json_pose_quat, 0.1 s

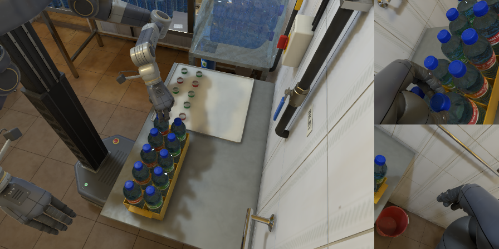R 400 -430 357, 0 0 -100, 100 0 0, 96, tips 15 -12 123, 21 106 124, 4 106 125, -13 107 122, -28 104 102. L 464 18 222, -1 0 -100, -82 57 0, 22, tips 15 -27 124, 24 -64 126, 6 -64 125, -10 -42 56, -22 -41 51. Base. Camera 790 -457 995, -23 51 -83, 92 40 -1
{"right": {"position": [0.400, -0.430, 0.357], "rotation": [0.002, -0.707, -0.707, 0.000], "gripper": 0.096, "thumb": [0.015, -0.012, 0.123], "index": [0.021, 0.106, 0.124], "middle": [0.004, 0.106, 0.125], "ring": [-0.013, 0.107, 0.122], "little": [-0.028, 0.104, 0.102]}, "left": {"position": [0.464, 0.018, 0.222], "rotation": [0.003, 0.461, -0.887, 0.000], "gripper": 0.022, "thumb": [0.015, -0.027, 0.124], "index": [0.024, -0.064, 0.126], "middle": [0.006, -0.064, 0.125], "ring": [-0.010, -0.042, 0.056], "little": [-0.022, -0.041, 0.051]}, "base": [0.000, 0.000, 0.000]}

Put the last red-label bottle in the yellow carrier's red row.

{"right": {"position": [0.400, -0.430, 0.358], "rotation": [0.001, -0.707, -0.707, 0.000]}, "left": {"position": [0.464, 0.018, 0.213], "rotation": [0.002, 0.461, -0.887, 0.000], "gripper": 0.006, "thumb": [0.018, -0.053, 0.116], "index": [0.022, -0.049, 0.120], "middle": [0.006, -0.053, 0.121], "little": [-0.021, -0.041, 0.051]}}
